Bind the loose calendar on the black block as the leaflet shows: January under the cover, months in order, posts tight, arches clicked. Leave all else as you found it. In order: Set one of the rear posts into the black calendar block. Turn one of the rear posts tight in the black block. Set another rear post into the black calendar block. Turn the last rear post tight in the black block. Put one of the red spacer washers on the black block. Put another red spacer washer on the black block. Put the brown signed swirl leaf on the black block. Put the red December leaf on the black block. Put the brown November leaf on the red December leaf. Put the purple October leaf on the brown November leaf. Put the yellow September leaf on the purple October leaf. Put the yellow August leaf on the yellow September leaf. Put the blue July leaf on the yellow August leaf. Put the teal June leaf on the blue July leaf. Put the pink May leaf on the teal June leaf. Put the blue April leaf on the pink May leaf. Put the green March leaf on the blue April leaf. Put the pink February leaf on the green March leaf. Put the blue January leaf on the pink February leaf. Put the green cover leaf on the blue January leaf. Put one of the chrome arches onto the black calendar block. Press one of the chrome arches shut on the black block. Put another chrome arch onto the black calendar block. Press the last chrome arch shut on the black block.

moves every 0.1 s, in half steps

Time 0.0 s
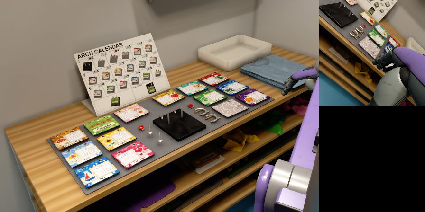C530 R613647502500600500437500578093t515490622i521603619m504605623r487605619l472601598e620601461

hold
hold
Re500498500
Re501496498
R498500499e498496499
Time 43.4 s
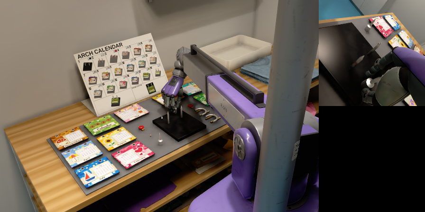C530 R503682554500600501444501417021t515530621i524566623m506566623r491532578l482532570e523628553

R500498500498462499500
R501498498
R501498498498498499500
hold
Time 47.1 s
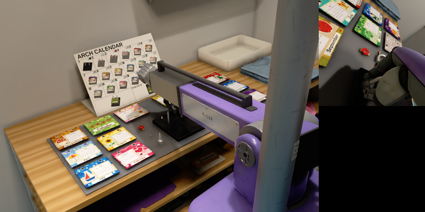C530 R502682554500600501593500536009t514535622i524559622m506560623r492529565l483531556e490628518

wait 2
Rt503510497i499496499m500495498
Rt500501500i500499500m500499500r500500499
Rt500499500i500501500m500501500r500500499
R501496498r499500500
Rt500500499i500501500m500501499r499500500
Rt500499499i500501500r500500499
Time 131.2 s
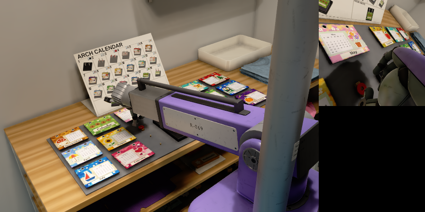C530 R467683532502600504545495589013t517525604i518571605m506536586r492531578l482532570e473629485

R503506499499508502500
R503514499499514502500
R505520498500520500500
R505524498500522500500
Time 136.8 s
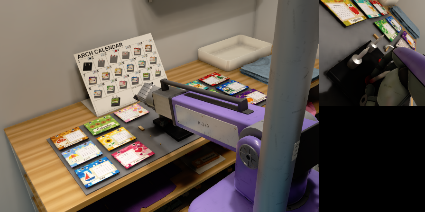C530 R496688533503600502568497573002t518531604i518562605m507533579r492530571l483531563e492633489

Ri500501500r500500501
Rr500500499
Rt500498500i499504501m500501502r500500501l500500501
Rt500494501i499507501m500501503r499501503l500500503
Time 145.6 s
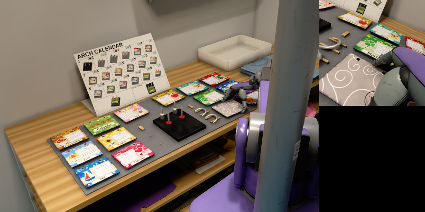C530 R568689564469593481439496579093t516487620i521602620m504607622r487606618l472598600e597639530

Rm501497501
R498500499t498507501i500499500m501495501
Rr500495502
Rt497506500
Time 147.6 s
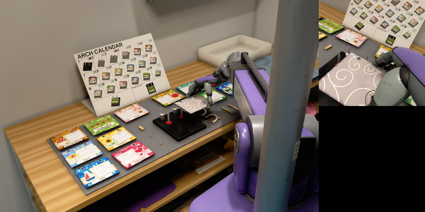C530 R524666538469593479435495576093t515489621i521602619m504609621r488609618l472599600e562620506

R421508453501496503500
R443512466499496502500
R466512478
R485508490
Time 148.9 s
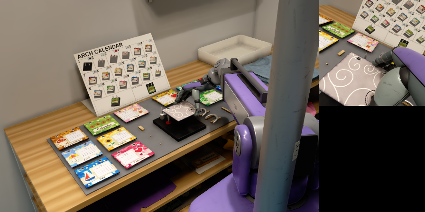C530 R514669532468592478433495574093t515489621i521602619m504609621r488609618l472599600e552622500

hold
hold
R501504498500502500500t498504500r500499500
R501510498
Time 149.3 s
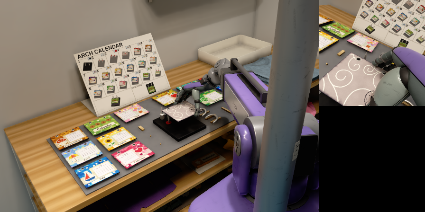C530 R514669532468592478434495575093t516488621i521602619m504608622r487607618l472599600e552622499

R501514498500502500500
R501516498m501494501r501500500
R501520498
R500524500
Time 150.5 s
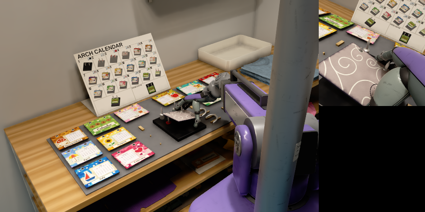C530 R514682532467592481435492576093t517488621i522613615m505611621r488612616l473600599e552633498

Ri499488505r500498501
R499512497496498495500r500496502
R499512497498498495500
R499510497501498494500
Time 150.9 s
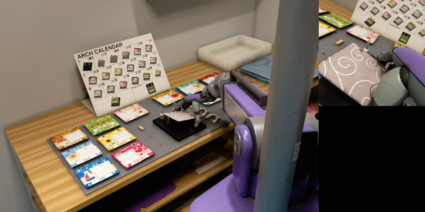C530 R514682532468593483435492576093t517487620i522614615m505610621r488612616l473599600e552633498

R499508497504498493500r500495502
R499506497505498491500
R499504497505498489500
R501502498507498490500
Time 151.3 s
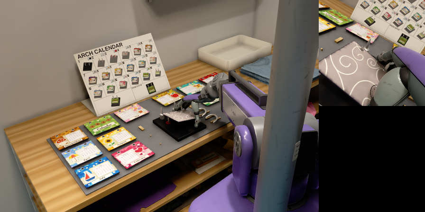C530 R514682532473596489435490575093t516487620i522613615m504610621r488610617l472599600e550632495

R502502496509500491500
R502500496509500491500t500508502r500499501
R502498496509500491500
R501498498509498491500r500497501
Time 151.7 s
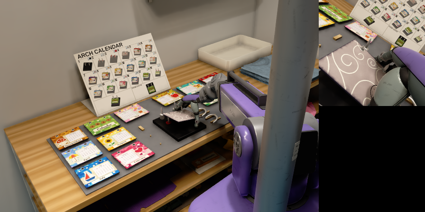C530 R514681532478597496434488575093t516489621i521613615m504610621r488610618l472599600e548631492

R499498497508498493500r500496502
R501498498505500494500
hold
hold
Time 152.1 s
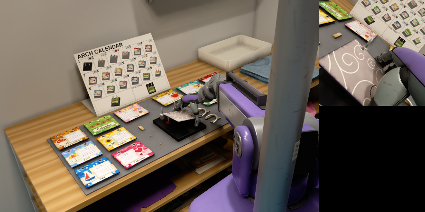C530 R514681532481598499434488574093t516490621i521612615m504609622r487608618l472599600e547630490

Rm500495501r500499500
R501500498500500500500
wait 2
R501500498502500496500
R501498498503500495500
R499496497506500492500
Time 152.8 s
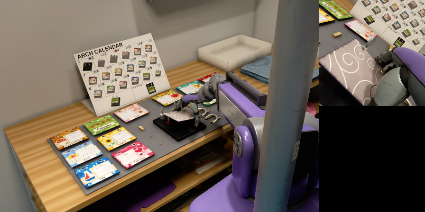C530 R514681532483599501434488574093t516490621i521612616m504609622r487608619l472599600e547630490

R499494497507500490500
R499494497505500489500r500496501
R501494498505500491500
R501494498506498492500
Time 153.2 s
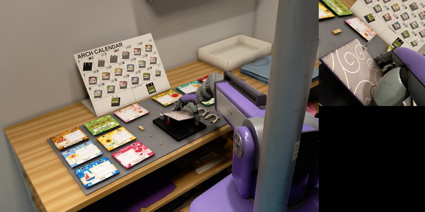C530 R515680533489599505433489574093t516491621i521610616m504609622r487605619l472599600e545628488

R501494498507498490500
R499494497507500490500
R499494497505500489500i501492503m500494502r500499500
R499494497505500491500t501505502i501491504m500491502
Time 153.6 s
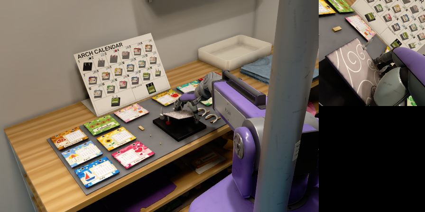C530 R515678533496599510432490573093t516494622i521606618m504606623r488603620l472599600e543626486

R500496500504500493500t499506502i500491503m500493501l500497501
R500498500503500495500i500492503
Rl500498501
Rt501505501
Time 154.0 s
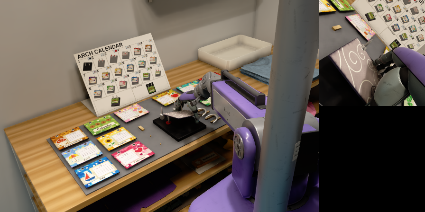C530 R515678532498599512432490572093t514494623i521602619m504602623r488603620l472596601e541626485

hold
hold
R500500500500500500500
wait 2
Rt502505501i501497501
Rt501503500i500499500
Rt500501500m500499500
Rt500499500i500501500m500501500
Rt500498500r500501500l500501500
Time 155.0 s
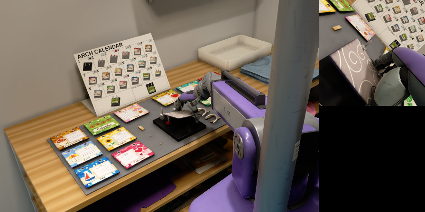C530 R515678532498599512432490572093t515494622i520602619m504602623r488603620l472596601e541626485

Ri500501500m500502500r500502500l500501499
Rt500499500i500501500m500502500r500502500l500502499
Rt500496499i500504498m500505499r500504498l500503498
Rt500491496i501509495m500508497r500509495l500509495
Rt503486493i501513491m500511494r500510494l500512492
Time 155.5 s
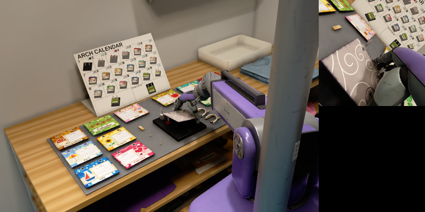C530 R515678533498599512432490572093t515486620i521609617m504609621r487611616l472603598e541626485

Rt501490495i501513491m500509494r500507496l500510493
Rt499495497i500503496r500504497l500506495
Ri500499501
Rt499500500i500497502
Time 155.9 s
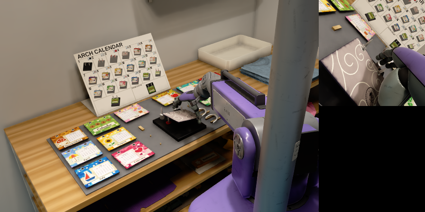C530 R515678533498599512432490572093t515479616i521616612m504616616r487616613l472611591e541626485

hold
hold
R500490500
R497480501
R485466503497500501500
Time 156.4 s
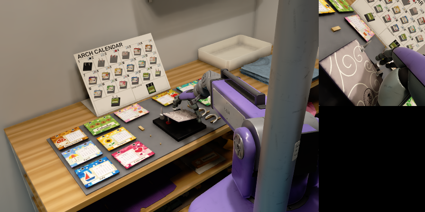C530 R515676533498599512432490572093t515479616i521615612m504616616r487617612l472611591e541624485

R468458510496500503500
R442464522495500506500
R421476531495500509500
R409484536495500511500
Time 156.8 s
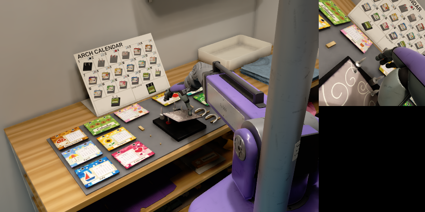C530 R503669537495600508432490573093t515479616i521615612m504616616r487617612l472611591e533619490

R410488535495500511500
R417494529495500511500
R429498524495500509500
R449500516496500507500
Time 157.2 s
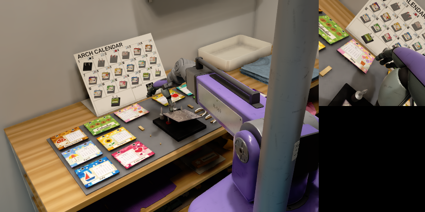C530 R486668543489599504433489573093t515479616i521615612m504616616r487617612l472611591e521619499

R469500511497500505500
R487500504
hold
hold
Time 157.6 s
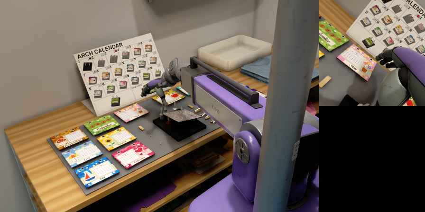C530 R481668545487599503433489573093t515479616i521615612m504616616r487617612l472611591e518619502

hold
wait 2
R500502500
R499506502
R499508502
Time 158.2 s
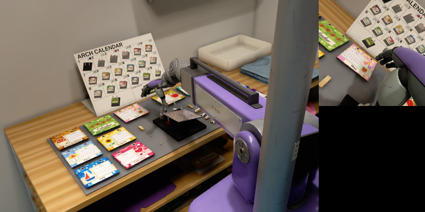C530 R481669545486599503433489573093t515479616i521615612m504616616r487617612l472611591e518620502

R499508502
R500510500
R502510501
R503510499
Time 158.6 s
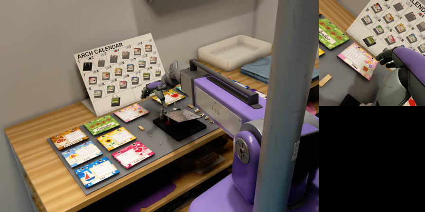C530 R481671545486599503433489573093t515479616i521615612m504616616r487617612l472611591e517622502

R501510498
R501510498
R500508500
R502504501
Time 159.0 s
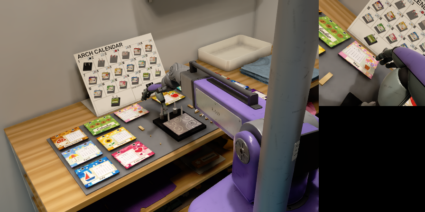C530 R481674545486599503433489573093t515479616i521615612m504616616r487617612l472611591e517624502

hold
hold
R501498498
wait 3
R499498497 B500499500
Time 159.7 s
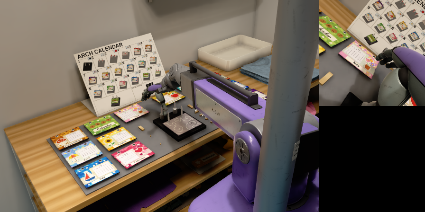C530 R481674545486599503433489573093t515479616i521615612m504616616r487617612l472611591e517624502

R497498496 B500497500
R496498495 B499497500
R496498495 B499496500
R494498495 B499496500
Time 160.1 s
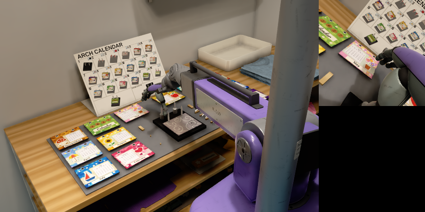C530 R481674545486599503433489573093t515479616i521615612m504616616r487617612l472611591e518624502

R493500496 B500495500
R490500493 B500495500
R488498492 B499494500
R488498492 B499493500
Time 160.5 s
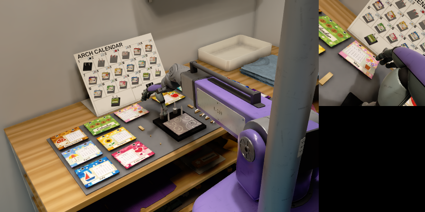C530 R480674545487599503433489573093t515479616i521615612m504616616r487617612l472611591e518624502

R489498490 B499492500
R487498491 B499491500
R485498490 B499491500
R485498490 B499491500
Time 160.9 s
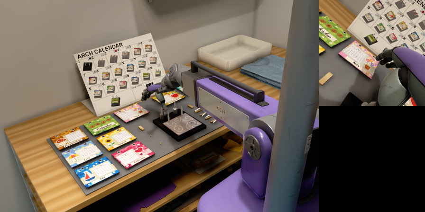C530 R481674545487599503433489573093t515479616i521615612m504616616r487617612l472611591e518624503

R484498487 B498490500
R482498486 B498489500
R481498488 B498489500
R480500487 B499488500
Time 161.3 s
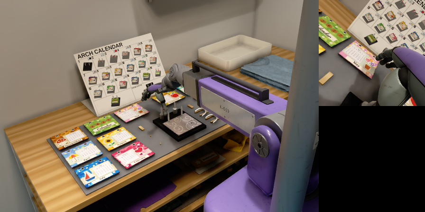C530 R481674545486599503433489573093t515479616i521615612m504616616r487617612l472611591e519624503

R478498486 B499487500
R478498486 B498487500
R479498485 B498487500
R478498482 B498486500
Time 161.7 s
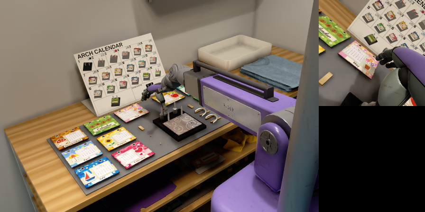C530 R481674545487599503433489573093t515479616i521615612m504616616r487617612l472611591e520624503

R477498484 B498486500
R476498485 B498486500
R474498484 B498485500
R472498484 B498484500
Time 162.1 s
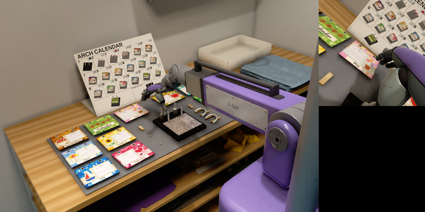C530 R481674545487599503433489573093t515479616i521615612m504616616r487617612l472611591e521624504

R475498483 B498484500
R472498481 B498484500
R473500482 B498484500
R472500481 B497483499
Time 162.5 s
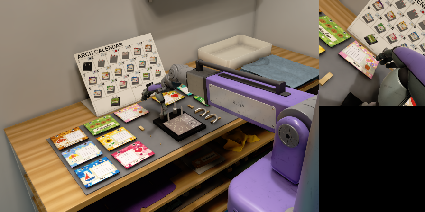C530 R481674545487599503433489573093t515479616i521615612m504616616r487617612l472611591e522624505

R472498481 B497483499
R473496482 B498483500
R471498483 B498483500
R469500482 B498483500
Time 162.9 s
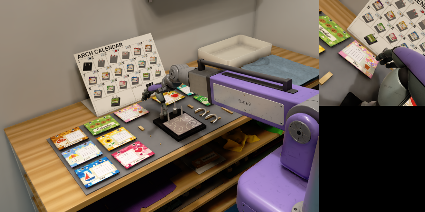C530 R481674545487599503433489574093t515479616i521615612m504616616r487617612l472611591e523624505

R472498481 B498483500
R470498480 B497482500
R470498480 B497482500
R472498481 B498483500
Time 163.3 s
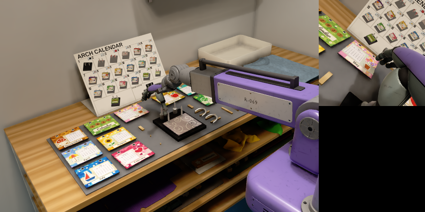C530 R481674545487599503433489574093t515479616i521615612m504616616r487617612l472611591e524624506

R472498481 B498483500
R470498480 B498482500
R472498481 B497482500
R471498483 B497483500
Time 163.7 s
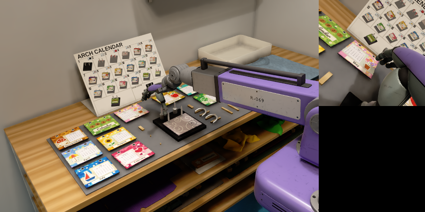C530 R481674545487599503433489574093t515479616i521615612m504616616r487617612l472611591e526624507

R472498481 B498483500
R472498481 B498483500
R472498484 B498483500
R473496482 B498484500
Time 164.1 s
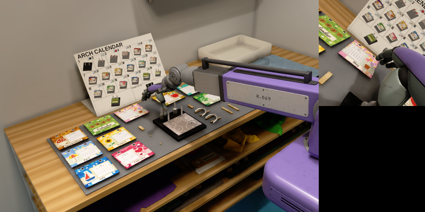C530 R481674545487599503433489574093t515479616i521615612m504616616r487617612l472611591e527624508

R473498482 B498484500
R473498482 B498484500
R474498485 B498484500
R475498483 B498485500
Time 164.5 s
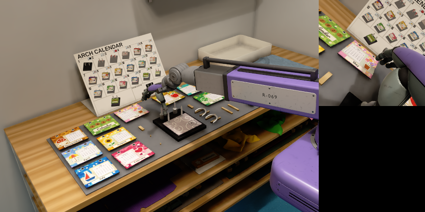C530 R481674545487599503433489574093t515479616i521615612m504616616r487617612l472611591e527624509

R477498484 B498485500
R475498483 B498485500
R476498485 B498486500
R478498486 B498487500
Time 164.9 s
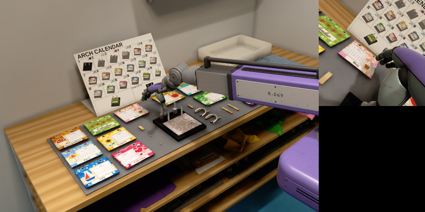C530 R481674545487599503433489574093t515479616i521615612m504616616r487617612l472611591e528624510

R479498485 B498487500
R479498485 B498487500
R481498488 B498487500
R481498488 B498488500
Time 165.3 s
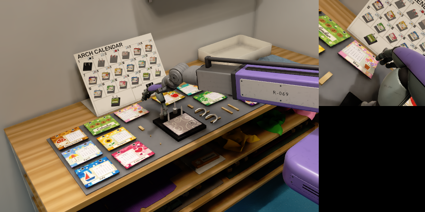C530 R481674545487599503433489574093t515479616i521615612m504616616r487617612l472611591e529624510

R482498486 B499489500
R484498487 B499490500
R485498490 B499490500
R485498490 B498490500
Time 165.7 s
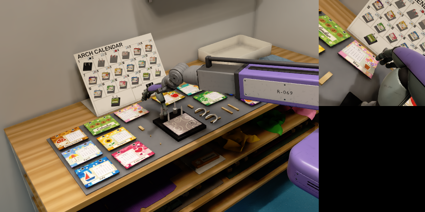C530 R481674545487599503433489574093t515479616i521615612m504616616r487617612l472611591e529624511

R487498491 B499491500
R488498492 B499492500
R488498492 B499493500
R490498493 B499493500
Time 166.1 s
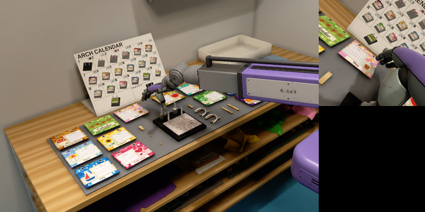C530 R481674545487599503433489574093t515479616i521615612m504616616r487617612l472611591e529624511

R490498493 B499493500
R492498494 B499494500
R494496495 B499495499
R496498495 B500496499
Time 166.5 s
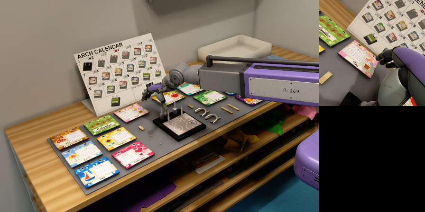C530 R481674545487599503433489574093t515479616i521615612m504616616r487617612l472611591e530624512

R497498496 B500497500
R497498496 B500498501
B499498500
R501498498
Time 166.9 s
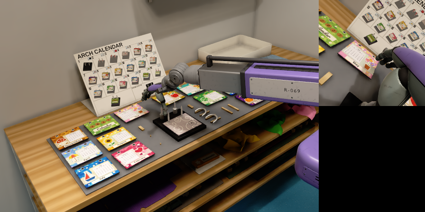C530 R481674545487599503433489574093t515479616i521615612m504616616r487617612l472611591e530624512

hold
R500498500
hold
hold
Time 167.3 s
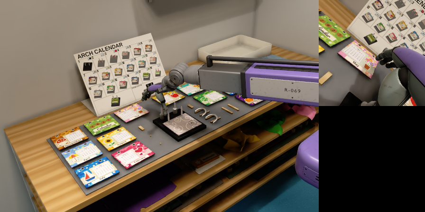C530 R481674545487599503433489574093t515479616i521615612m504616616r487617612l472611591e530624512

hold
R503486499t500503501i500498502m500498502r500498502l500498502
R505474503t500505502i500495503m500496503r500496503l500496503
R520466522499500502500i500495503m500495503r500495503
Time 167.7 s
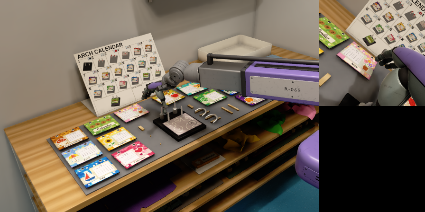C530 R481671546487599503433489574093t515482618i521611614m504613618r487614615l472608594e530622512

R540466545496500503500i500498501m500499500
R558478566494500504500t500498499i500499501m500499501
R570494578494500504500t500500501m500499501
R574502583494500504500t500501500i500498500m500499500
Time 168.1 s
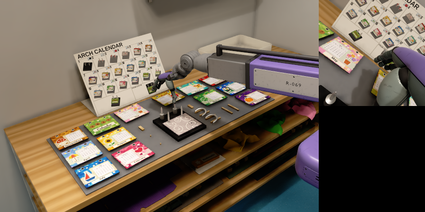C530 R493668560484599499433490574093t515483618i521610616m504611619r487612616l472607594e540619523

R574506583494498504500t500499500i500499500m500499500
R576508584494498504500t500501500
R576510584494500504500t500504501i500498501m500499501
R574510583495500504500t500501500i500501500m500500501
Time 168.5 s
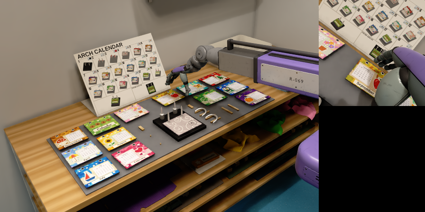C530 R509670577481598494433492574093t515486619i521608616m504611620r487612616l472607594e553620541

R573512582495500504500i500501500
R573512582494500504500
R574512583494500504500
R574512583494500504500
